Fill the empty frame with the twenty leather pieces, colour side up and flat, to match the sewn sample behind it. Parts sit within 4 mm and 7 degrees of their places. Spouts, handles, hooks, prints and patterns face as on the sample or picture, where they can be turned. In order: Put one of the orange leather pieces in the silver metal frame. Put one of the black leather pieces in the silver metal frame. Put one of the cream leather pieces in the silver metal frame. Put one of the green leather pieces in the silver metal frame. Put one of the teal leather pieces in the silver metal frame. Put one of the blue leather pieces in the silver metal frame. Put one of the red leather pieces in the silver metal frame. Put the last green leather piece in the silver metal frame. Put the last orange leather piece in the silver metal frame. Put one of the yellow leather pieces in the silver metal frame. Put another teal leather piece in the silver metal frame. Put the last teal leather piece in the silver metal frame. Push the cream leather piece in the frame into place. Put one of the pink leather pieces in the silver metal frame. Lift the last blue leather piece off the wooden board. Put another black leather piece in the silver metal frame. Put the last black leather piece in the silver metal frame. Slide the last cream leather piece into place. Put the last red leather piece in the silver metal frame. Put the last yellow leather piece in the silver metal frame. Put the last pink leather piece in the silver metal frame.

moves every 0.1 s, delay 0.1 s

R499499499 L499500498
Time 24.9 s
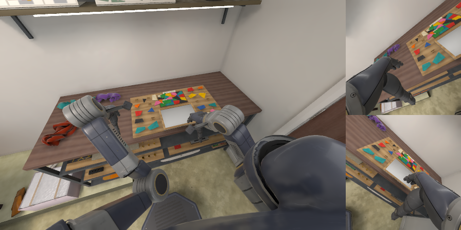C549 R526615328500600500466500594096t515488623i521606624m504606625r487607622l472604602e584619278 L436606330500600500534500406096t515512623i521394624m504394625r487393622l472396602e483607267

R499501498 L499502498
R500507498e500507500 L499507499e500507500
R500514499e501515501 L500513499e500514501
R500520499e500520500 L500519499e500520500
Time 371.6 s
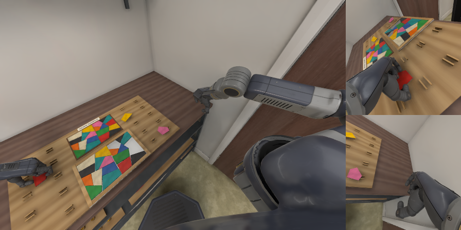C549 R533598349500600500466500594032t515514609i516579609m506544574r490540566l478539560e614544291 L357639278506599490416500446025t517481607i516425607m506456574r490459566l479461559e374568214

Lm500500497r500500497l501500497
Li500503499m500500497r500500497
Lt500497499m500500497l500500498
Li500503500m500500497r500500497l500500498
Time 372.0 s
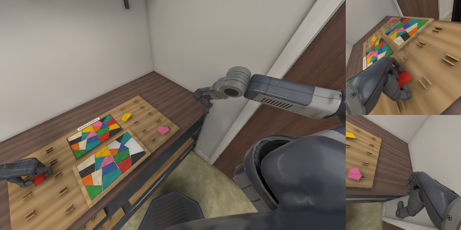C549 R533598349500600500466500594032t515514609i516579609m506544574r490540566l478539560e614544291 L357639278506599490416500446022t517479606i517427607m506456570r490460562l479461556e374568214

L501498499t500497500m500500497l500499498
L501495499t501498500r499499498
L500492499t501499500m500499500r499499500l500499500
L501490500i500501500m500500502r500499501l500500501
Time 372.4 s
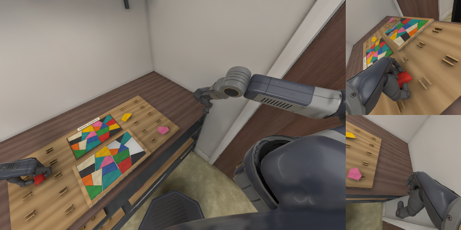C549 R533598349500600500466500594032t515514609i516579609m506544574r490540566l478539560e614544291 L357638278506599490416500446020t517477606i517429607m506456566r490459559l479460553e374568214

L501489500m500500503r500500502l500500502
L501489499t499500500m500501503r500500503l500501503e499491500
L500490499m500500503
L500492499r500500502
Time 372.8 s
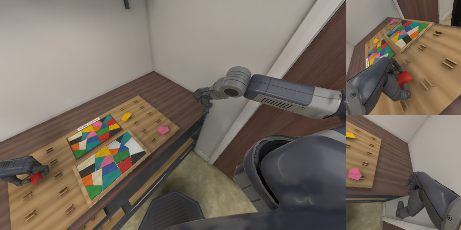C549 R533598349500600500466500594032t515514609i516579609m506544574r490540566l478539560e614544291 L357634278506599490416500446020t517478606i517428607m506456569r490459561l478460555e374565213

L501495499i499500500m500500502r500500502l501500501
Ll501500501
hold
Li500501500m500500501l500500501
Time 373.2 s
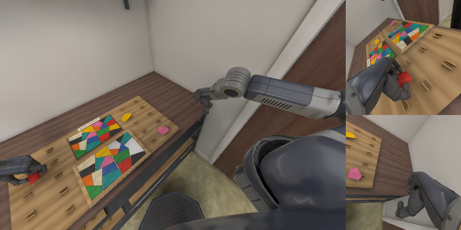C549 R533598349500600500466500594032t515514609i516579609m506544574r490540566l478539560e614544291 L357632278506599490416500446021t517478606i517428608m506457571r490459564l479461557e374564213

L502498500
L507492502500504500500r500501501
L515486506500508500500
L529484513500514501500
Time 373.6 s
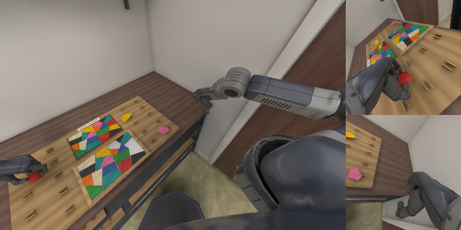C549 R533598349500600500466500594032t515514609i516579609m506544574r490540566l478539560e614544291 L359630279506599490414500449021t516478606i516427608m506457572r490460564l479461558e374563214

L542486519500519501500e498490514
L551490523500522501500e498490521
L556494525500523501500m500500501e498495530
L557496525499524500500e500498535
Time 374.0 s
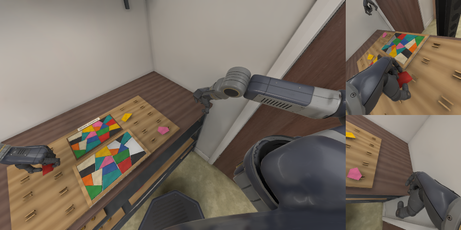C549 R533599349500600500466500594032t515514609i516579609m506544574r490540566l478539560e614544291 L378625288501599489403498477021t516478606i516427608m506457572r490460565l479461558e372560222

L557498525499524500500e502500541
L557500525499524500500e505499546
L557502525499524500500e510501552
L557503525498524500500e516502557
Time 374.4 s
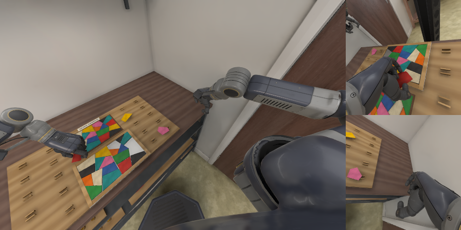C549 R533598349500600500466500594032t515514609i516579609m506544574r490540566l478539560e614543291 L399624298496599488400498509022t516478606i516427608m506457573r490460565l479461558e373558237

L557505525498524501500e522505558
L556507524498524501500e529508559
L555508524498523500500e536508558
L550510522497521500500e540508552
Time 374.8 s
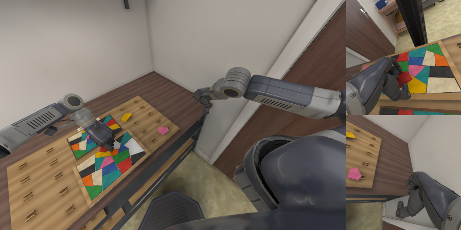C549 R533598349500600500466500594032t515514609i516579609m506544574r490540566l478539560e614544291 L424627310490599487411497545022t516478606i516427608m506457573r490460565l479461558e383561262

L542512518497518500500e541510544
L530513512498514500500e533509530
L518512507499510500500e524507519
L507508502
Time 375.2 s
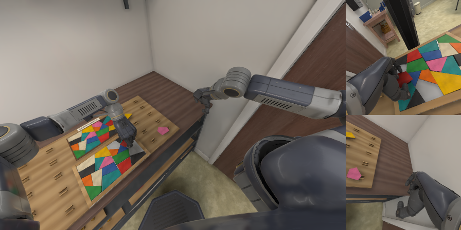C549 R533598349500600500466500594032t515514609i516579609m506544574r490540566l478539560e613544290 L442632318486598485426500567022t516478606i516427608m506457573r490460565l479461558e399564281

hold
hold
L499499499
Rt499497504i499504506
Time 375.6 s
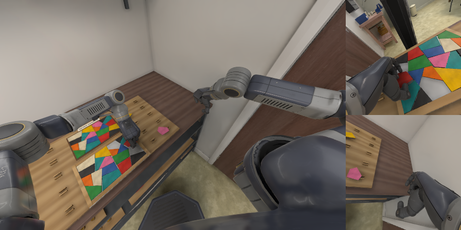C549 R533598349500600500466500594032t515514609i516579609m506544574r490540566l478539560e614544290 L444634319486598485429500570022t516478606i516427608m506457573r490460565l479461558e402565283

Rt500493511i499511516 L499500498501501499500
Rt499490514 L499501497501502499500
Rt500492510 L499502497
Rt501496505 L499503498
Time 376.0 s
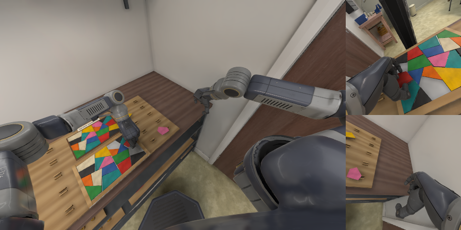C549 R533598349500600500466500594045t515507620i514590624m506544574r490540566l478539560e613544290 L444634319486598486430500571022t516478606i516427608m506457573r490460565l479461558e401566283

Rt502499502 L499503499
Rt502499501 L500503499
Rt499499500
R498499499
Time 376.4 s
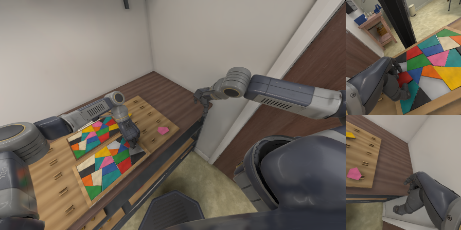C549 R533598349500600500466500594049t517503625i515590625m506544574r490540566l478539560e613544290 L444636319486598486430500572022t516478606i516427608m506457573r490460565l479461558e401566283

R490501502 L499500499i500501500
R479503505501500500500 L499499499t500501500i500499500
R465506510502500501500 L499496499t500503500i500498500
R454508514502500501500 L498491499501498500500t499504500i499496500
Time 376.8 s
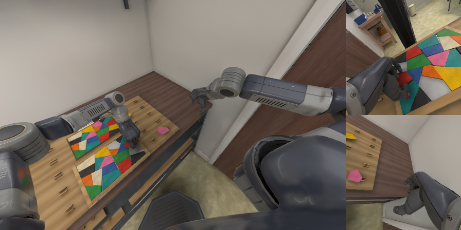C549 R526599351500600501466499594050t515502625i515590625m506544574r490540566l478539560e608544301 L444636319486598486430500572023t516479607i516426608m506457573r490460565l479461558e401566283

R446509516503500501500e457503553 L494485497502490501500t499504501i500496500
R442509516e451503550 L489479494504480501500t499504501i499496500r500500501l500500501e475487478
R441510516503499501500e448507545 L482477491505473501500t500502501i500498500m500500501e464485467
R441510516503499501500e446511538 L474478488505468502500e462485457
